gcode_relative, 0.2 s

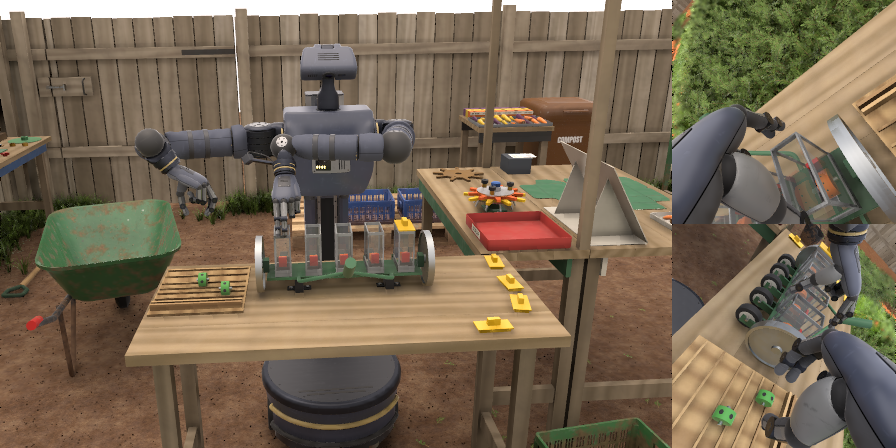R 422 -399 225, 0 0 -100, 3 100 0, 42, tips 15 18 124, 24 75 125, 6 75 125, -10 40 66, -21 39 60. L 459 -169 185, 0 1 -100, -100 3 0, 96, tips 16 13 123, 24 -106 124, 6 -106 125, -10 -40 62, -22 -40 57. Base. Camera 2091 -179 750, -94 9 -33, 10 99 -1

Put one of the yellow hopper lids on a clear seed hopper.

T1 G91 G1 X0.0 Y0.0 Z0.0 A0.0 B0.0 C0.0 S41.5
T2 G91 G1 X0.4 Y0.0 Z11.7
T2 M100 (ring) 0.0 0.1 1.2
